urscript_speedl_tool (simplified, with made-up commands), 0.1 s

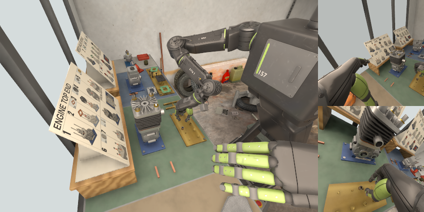R 96 545 529, 1 100 1, -96 1 28, 10, tips 15 29 124, 15 64 126, 6 44 74, -10 40 66, -21 39 60. L 164 265 145, -19 86 47, 96 27 -10, 96, tips 7 30 114, 22 -117 119, 4 -118 124, -14 -119 117, -38 -123 85. Base. Camera 623, -3 65 76, 100 4 0

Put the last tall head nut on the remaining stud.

right: speedl(in_tool([-0.005, 0.001, 0.071, 0.00, 0.00, 0.00]), a=5)
right: rq_move(228)
right: set_thumb([0.000, 0.000, 0.000])
right: set_index([0.000, 0.000, 0.000])
right: set_middle([0.000, 0.000, 0.000])
right: set_ring([0.000, 0.000, 0.000])
right: set_little([0.000, 0.000, 0.000])
left: speedl(in_tool([0.000, 0.000, 0.000, 0.00, 0.00, 0.00]), a=5)
left: rq_move(0)
left: set_thumb([0.000, 0.000, 0.000])
left: set_index([0.000, 0.000, 0.000])
left: set_middle([0.000, 0.000, 0.000])
left: set_ring([0.000, 0.000, 0.000])
left: set_little([0.000, 0.000, 0.000])
set_base([0.000, 0.000, 0.00])
